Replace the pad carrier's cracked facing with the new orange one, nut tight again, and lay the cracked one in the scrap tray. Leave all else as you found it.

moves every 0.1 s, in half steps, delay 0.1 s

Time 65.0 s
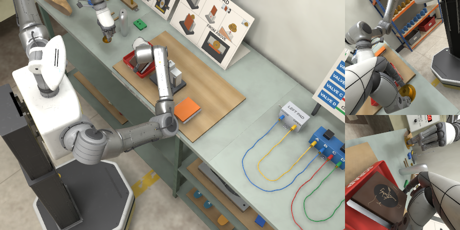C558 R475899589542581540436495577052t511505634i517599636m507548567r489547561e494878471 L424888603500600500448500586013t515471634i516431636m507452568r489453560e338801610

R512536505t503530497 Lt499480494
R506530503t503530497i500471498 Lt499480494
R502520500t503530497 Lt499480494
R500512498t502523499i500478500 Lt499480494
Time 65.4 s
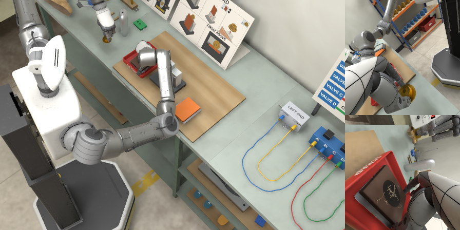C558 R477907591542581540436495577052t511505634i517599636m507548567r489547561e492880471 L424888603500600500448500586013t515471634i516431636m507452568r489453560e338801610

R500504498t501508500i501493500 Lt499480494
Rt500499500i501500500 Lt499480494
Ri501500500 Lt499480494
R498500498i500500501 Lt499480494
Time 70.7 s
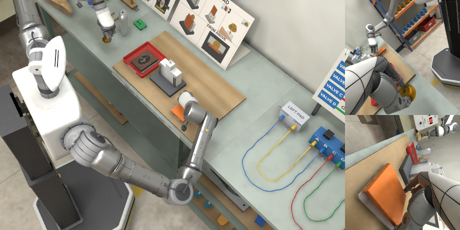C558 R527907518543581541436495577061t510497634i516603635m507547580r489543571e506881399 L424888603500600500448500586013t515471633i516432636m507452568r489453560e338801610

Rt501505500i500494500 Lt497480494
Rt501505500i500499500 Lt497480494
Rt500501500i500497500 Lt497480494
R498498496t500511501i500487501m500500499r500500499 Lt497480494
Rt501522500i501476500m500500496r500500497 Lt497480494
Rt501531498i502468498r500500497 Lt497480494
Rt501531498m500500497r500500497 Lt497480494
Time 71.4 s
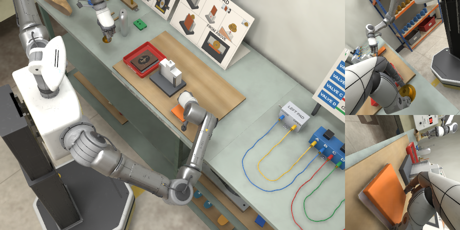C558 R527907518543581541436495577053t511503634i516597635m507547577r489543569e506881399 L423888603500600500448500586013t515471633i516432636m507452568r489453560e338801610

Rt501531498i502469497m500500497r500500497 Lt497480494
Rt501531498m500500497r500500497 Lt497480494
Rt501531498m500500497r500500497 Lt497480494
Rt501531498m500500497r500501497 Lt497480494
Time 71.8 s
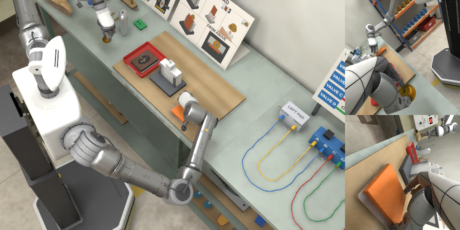C558 R527907518543581541436495577053t511503634i516597635m507547574r489543565e506881399 L423888603500600500448500586013t515471633i516432636m507452568r489453560e338801610

Rt501531498m500500497r500501497 Lt497480494
R498496496t501531498m500500497 Lt496480494
R498490496t501531498m500500497r500501498 Lt496480494
R497478494t501531498m500501498 Lt496480494
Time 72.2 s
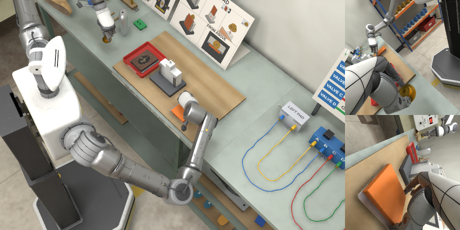C558 R527907518543581541436495577053t511503634i516597635m507548570r489544562e506880398 L424888603500600500448500586013t515471633i516432636m507452568r489453560e338801610

R491462489500502500500t501531498r500501499 Lt496480494
R485452485t501531498r500502499 Lt496480494
R480444478t501531497 Lt496480494
R474442474t501531497 Lt496480494
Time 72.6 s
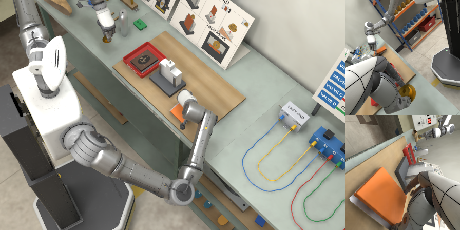C558 R525899516543581540437495577053t511503634i516597635m507548568r489547560e508876396 L424888603500600500448500586013t515471633i516432636m507452568r489453560e338801610

R469444469t501531497 Lt496480494
R462446472502500498500t500531498 Lt496480494
R458448480504500496500t500531498 Lt496480494
R454444498507498491500t500531498i502469497 Lt496480494i504521493
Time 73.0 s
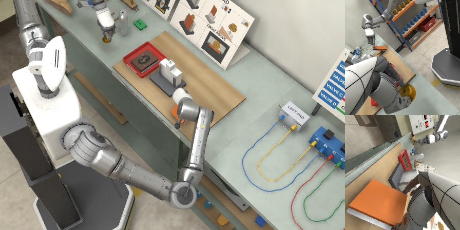C558 R518888510544580541437495577053t511503634i516597635m507548568r489547560e509871391 L424888603500600500448500586013t515471633i516432636m507452568r489453560e338801610

R452438522513498485500t500531498 Lt496480494
R450436542518500482500t501531498 Lt496480494
R449434552520500480500t501531498 Lt496480494i502520493
R451438554522498478500t501531498 Lt496480494
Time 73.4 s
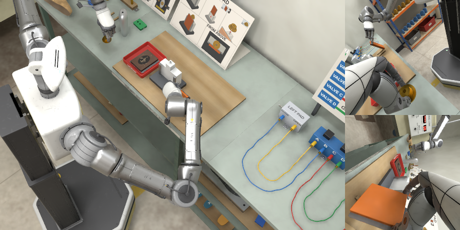C558 R508876517553570548436495577053t511503634i517597635m507548568r489547560e512869398 L424888603500600500448500586013t515471634i518432636m507452568r489453560e338801610

R455448558522498476500t501531498 Lt496480494
R456458560522498476500t501531498 Lt496480494
R460466563522498476500t501531498e498524570 Lt496480494
R462472565522500476500t501531498e491528572 Lt496480494
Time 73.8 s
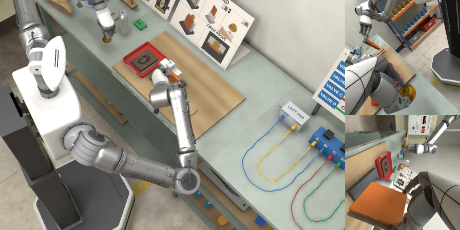C558 R500865531563551559435494575053t511503634i517597635m507548568r489547560e513873413 L424888603500600500448500586013t515471634i516432636m507452568r489453560e338801610

R462476563522500478500t501531498e486530569 Lt496480494
R467480555520498480500t501531498e485528559 Lt496480494
R474484540516498483500t501531498e486522545 Lt496480494
R484488525509500489500t501531498e491514529 Lt496480494
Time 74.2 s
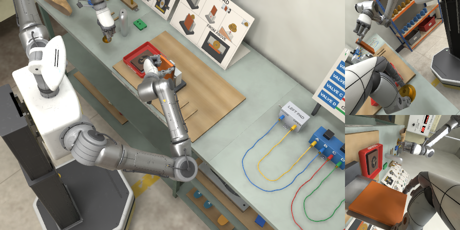C558 R493860544569532565433494574053t511503634i517597635m507548568r489547560e510879425 L423888603500600500448500586013t515471634i516432636m507452568r489453560e338801610

R493492509505500494500t501531498 Lt496480494
Rt501531498 Lt496480494
Rt501531498 Lt496480494
Rt501531498 Lt496480494
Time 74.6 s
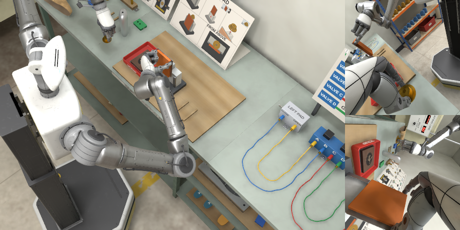C558 R492859547570528566433494574053t511503634i517597635m507548568r489547560e509880427 L424888603500600500448500586013t515471634i516432636m507452568r489453560e338801610

R500502498504500496500t501531498 Lt496480494
R502510500509500491500t501531498 Lt496480494
R504516502513500485500t501531498 Lt496480494
R506518503518498484500t501531498 Lt496480494
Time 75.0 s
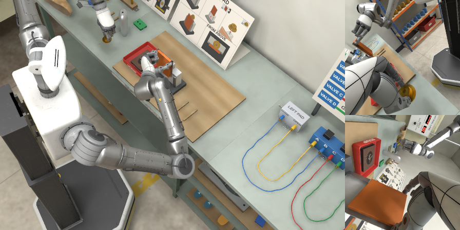C558 R492860548571522567433494574053t511503634i517597635m507548568r489547560e507884425 L424888603500600500448500586013t515471634i516432636m507452568r489453560e338801610

R506514503515498485500t501531498e470542481 Lt496480494
R506508503511500489500t502531498e471538491 Lt496480494
R504504502507500493500t502531498e478528498 Lt496480494
R500508500504500496500t502531498 Lt496480494
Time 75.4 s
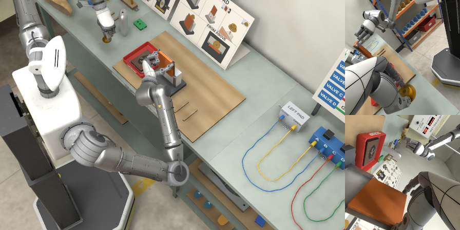C558 R494863549572509568432493573053t511503634i517597635m507548568r489547560e501891422 L424888603500600500448500586013t515471634i516432636m507452568r489453560e338801610

R500512498t502531498e482522498 Lt496480494
R498508496t502531498e482520500 Lt496480494
R498506496t502531498e486516501 Lt496480494
Rt502531498e494506501 Lt496480494
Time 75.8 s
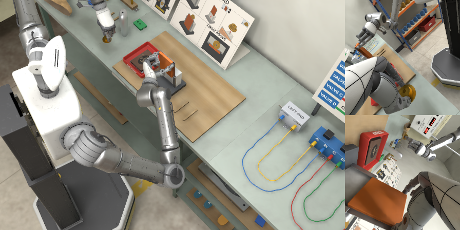C558 R494865549572508569432493573053t511503634i517597635m507548568r489547560e497896422 L424888603500600500448500586013t515471634i516432636m507452568r489453560e338801610

Rt502531498 Lt496480494
Rt502531498 Lt495480494
Rt502531498 Lt495480494
R500502498498500502500t502532498 Lt495480494
R500510498493500505500t502532498 Lt495480494
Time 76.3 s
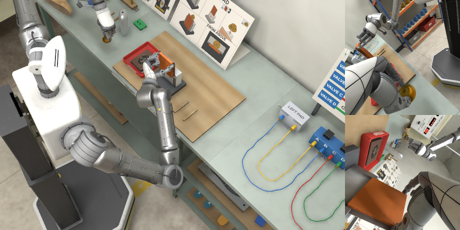C558 R494866549572508569432493573053t511503634i517597635m507548568r489547560e497896422 L424888603500600500448500586013t515471634i516432636m507452568r489453560e338801610

R500522498491500509500t502531498 Lt495480494
R502534498493500509500t502531498 Lt495480494
R502546498495500508500t503531498 Lt495480494
R500550498t503531498e473526489 Lt495480494
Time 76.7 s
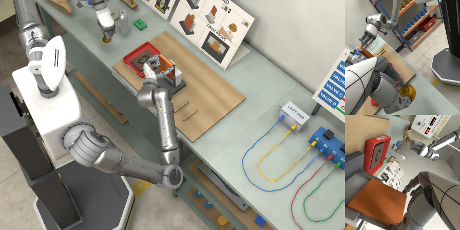C558 R495872550572516568432493573053t511503634i517597635m507548568r489547560e495898421 L424888603500600500448500586013t515471634i516432636m507452568r489453560e338801610

R498544496t503531498e465532491 Lt495480494
R496534496t503531498e468528493 Lt495480494
R498522496t503531498e478520498 Lt495480494
R500510496t503531498e484514501 Lt495480494
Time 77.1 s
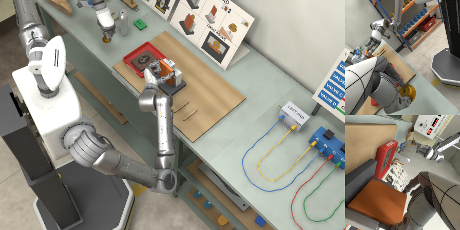C558 R495881550572517568432493573053t511503634i517597635m507548568r489547560e489904419 L424888603500600500448500586013t515471634i516432636m507452568r489453560e338801610

R498504496498500500500t501517500i500483500e488510503 Lt495480494
R498502498t500501500i500498500 Lt495480494
Rt500499500i500501500 Lt495480494
R500502496 Lt495480494
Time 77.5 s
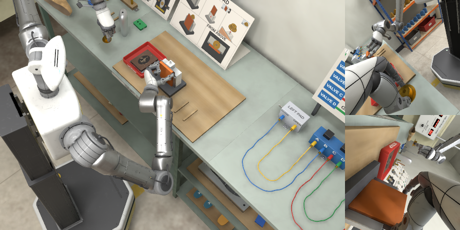C558 R494883550572518568432493573055t511502634i517598635m507548568r489547560e487905419 L423888603500600500448500586013t515471634i516432636m507452568r489453560e338801611

Rt500500501 Lt495480494
Rt500499500i501500500 Lt495480494
Rt500496500i501504500 Lt495480494
Rt499493499i500509500m500499505r500498505 Lt495480494
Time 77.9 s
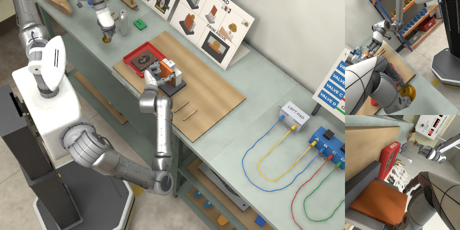C558 R495883550572518568432493573057t510500634i517600635m507548568r489547560e487905419 L424888603500600500448500586013t515471634i516432636m507452568r489453560e338801611

Rt499491499m500498508r500497507 Lt495480494i504521493
Rt499495500i499506500m500498508r500497507 Lt495480494
Rm500500506r500499506 Lt494480494i503520493
Rm500501504 Lt495480494
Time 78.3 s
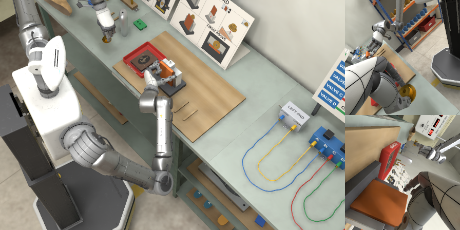C558 R495883549572518568432493573071t509491633i517611635m507546577r489544568e487905419 L424888603500600500448500586013t515471634i518432636m507452568r489453560e338801611

R495496493 L507492491t495480494
R487494487r500500501 L522484482t495480494
R482492478 L543472472t495480494
R479490468 L560462461t495480494
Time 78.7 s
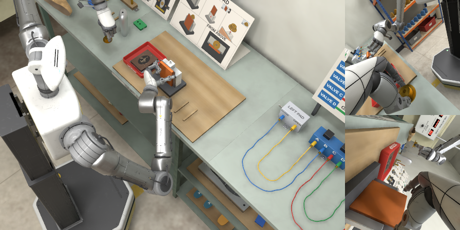C558 R493883548572518568432493573070t509492634i517609635m507547580r489544571e485906417 L427886601500600500448500586013t515471634i517432636m507452568r489453560e341801611

R488484455498500504500e504496474 L572456454500502500500t495480494e561482512
R505480444491500509500e523478464 L577452451t495480494e569478510
R526474434487500513500e540460455 L577452449t495480494
R541472425484500517500e551446444 L577452449t495480494
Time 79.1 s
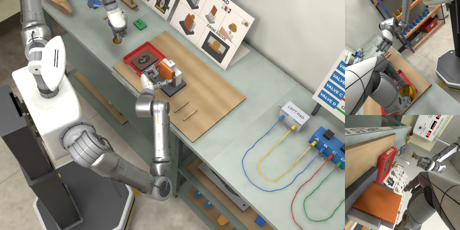C558 R492880538571524567433493574070t509492634i517609635m507547580r489544571e489903410 L442877592500600500449500586013t515471634i517432636m507452568r489453560e355796613

R551472422482500518500e556434439 L575454451t495480494
R553470423482500518500e552428436 L577454451t495480494
R555468423482500518500e544424434 L579462449500502498500t495480494
R555468423482500518500e536424433 L579474449t495480494
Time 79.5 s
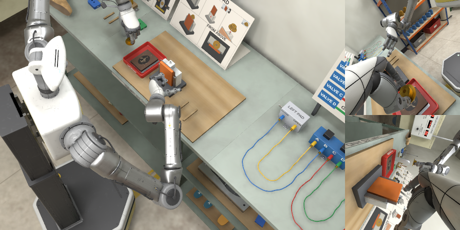C558 R502875522566541563433494574070t509492634i517609635m507547580r489544571e499889396 L459868582500600500449500586013t515471634i517432636m507452568r489453560e370792613

R555470423482502518500e528428434 L581486447t495480494
R553472427484502519500e520434440 L583496445t495480494
R544474438486500517500e510448453 L583500445t495480494
R532480453489500511500 L583502447500502498500t495480494
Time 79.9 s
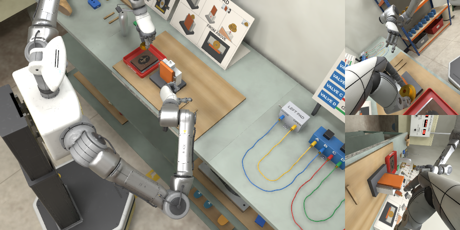C558 R513870506560556557434494575070t509492634i517609635m507547580r489544571e503875383 L477866571500600500450500587013t515471634i517432636m507452568r489453560e390790610

R521488472493502507500 L581504449t495480494
R507494489 L577504453t495480494
L566506460t495480494
L551508467t495480494
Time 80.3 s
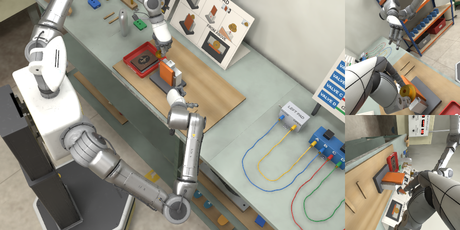C558 R517868501557562554435494576070t509492634i517609635m507547580r489544571e503872380 L494867560499600500451500587013t515471634i517432636m507452568r489453560e407791605

L534508477500500498500t495480494
L521506486t495480494
L511502493t495480494
L502500498t496480494
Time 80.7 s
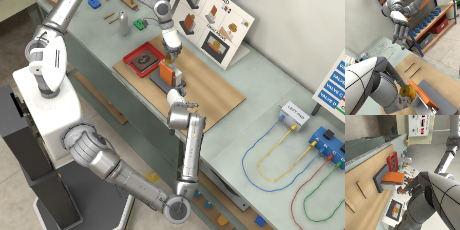C558 R517868501557561554435494576070t509492634i517609635m507547580r489544571e503872380 L502869555500600500451500587013t515471634i517432636m507452568r489453560e414793602

Lt496480494
L496498500t496480494
Lt496480494
Lt496480494
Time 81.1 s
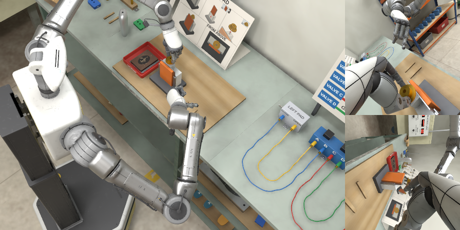C558 R517868501557561554435494576070t509492634i517609635m507547580r489544571e503872380 L502869555500600500451500587013t515471634i517432636m507452568r489453560e414793602

Lt496480494
R496498502 L496498502t496480494
Lt496480494
L496498502t496480494
Lt496480494
R498498500 Lt496480494
Lt496480494
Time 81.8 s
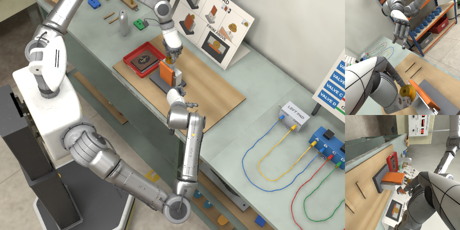C558 R516868501557561554435494576070t509492634i517609635m507547580r489544571e503872380 L502869556500600500451500587013t515471634i517432636m507452568r489453560e413793603

L498500500t496480494
L498504500t496480494
L498506500t496480494
L498508500t496480494
L498508500t496480494
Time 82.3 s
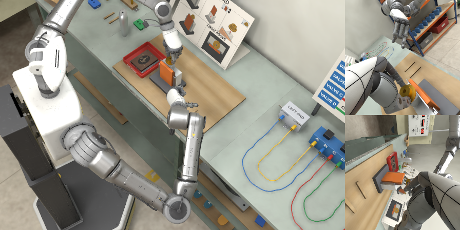C558 R516868501557561554435494576070t509492634i517609635m507547580r489544571e503872380 L502871556500600500451500587013t515471634i517432636m507452568r489453560e414794603

L498510500t496480494
L498510500t496480494
L496508498t496480494
L496504500t496480494
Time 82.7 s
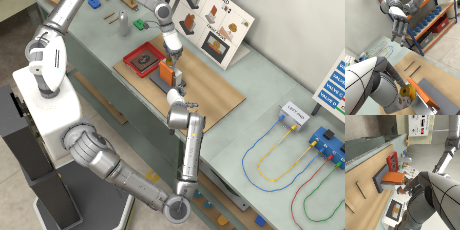C558 R516868501557561554435494576070t509492634i517609635m507547580r489544571e503872380 L502873556500600500451500587013t515471634i517432636m507452568r489453560e414795603

Lt496480494
L498498500t496480494
Lt496480494
L498498500500504500500t496479494
L496498500500532500500t496479494
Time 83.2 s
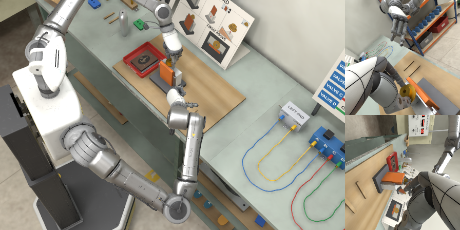C558 R516868501557561554435494576070t509492634i517609635m507547580r489544571e503872380 L502873556500600500452500588013t515471634i517432636m507452568r489453560e415796603

L496498500502566500500t496479494
L498498500502592500500t496480494
L498498500500604502500t496480494e589536448
L498500500500608502500t496480494
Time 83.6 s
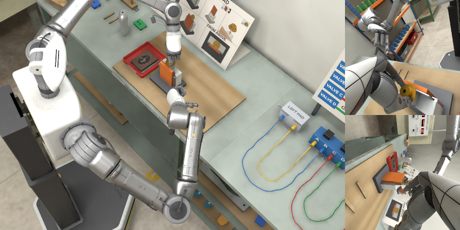C558 R516868501557561554435494576070t509492634i517609635m507547580r489544571e503872380 L501873555500600499511501599013t515471634i517431636m507452568r489453560e427803597

L498500500502608500500t496480494
L496498500504608500500t496480494
L498500500504610500500t496481494
L498500502504610500500t496480494
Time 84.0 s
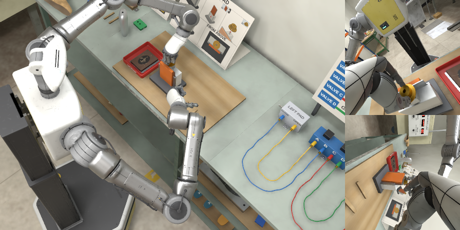C558 R516868501557561554435494576070t509492634i517609635m507547580r489544571e503872380 L501873555500600499579501562013t515471634i517431636m507452568r489453560e443807583

L498500502504608500500t496481494i503521493e549484428
L498500502504608500500t496481494
L498500502504610500500t496481494
L500500502502610498500t496481494
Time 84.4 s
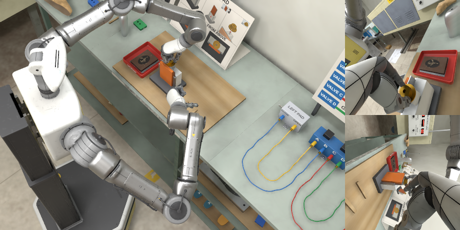C558 R516868501557561554435494576070t509492634i517609635m507547580r489544571e503872380 L501873556499600499599501487013t515471634i517431636m507452568r489453560e449801572

L500498502502610498500t496481494
L500498502502610498500t496481494e489448485
L502500502502610498500t496481494
L502498500500610498500t496481494
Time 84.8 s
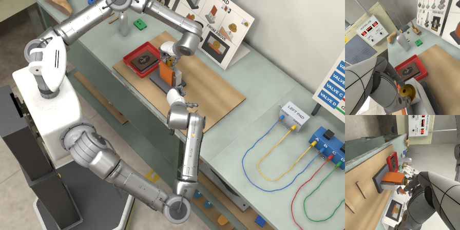C558 R516868501557561554435494576070t509492634i517609635m507547580r489544571e503872380 L501874556499600500560501420013t515470634i516431636m507452568r489453560e446790570

L502498500500610498500t496481494
L502500500500610498500t496481494e455458530
L502498500500610498500t496481494
L502498500498610500500t496481494
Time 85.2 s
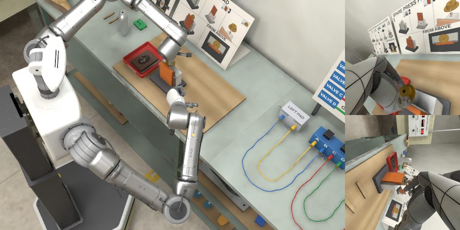C558 R516868501557561554435494576070t509492634i517609635m507547580r489544571e503873381 L501874556499600501483501401013t515471634i516431636m507452568r489453560e437781576

L502498498498608500500t496481494
L500498498498608498500t496480494e428496568
L500498498498608498500t496480494
L498498496498604500500t496480494
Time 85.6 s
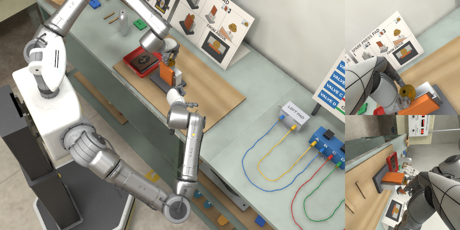C558 R516868502557561554435494576070t509492634i517609635m507547580r489544571e503872380 L502874556499600501418500443014t515472634i516432636m507452568r489453560e422780590

L498500496498602500500t496480494e434532564
L496500496496594500500t496479494
L496500496496584500500t496480494
L498500498496572500500t497484495i503515495e469590555
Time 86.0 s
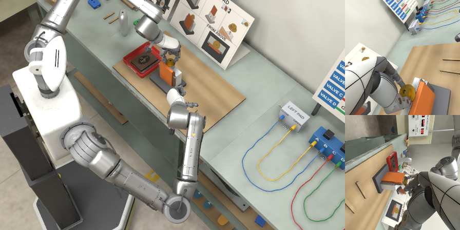C558 R516868502557561554435494576070t509492634i517609635m507547580r489544571e503872380 L502874556500600501400499509014t515472634i516432636m507452568r489453560e411788602

L496498498498544500500t499495499i501505499
L494498499498510500500t500499500i500499500
L494496495498470500500t500501500
L494496495498438500500i499500500
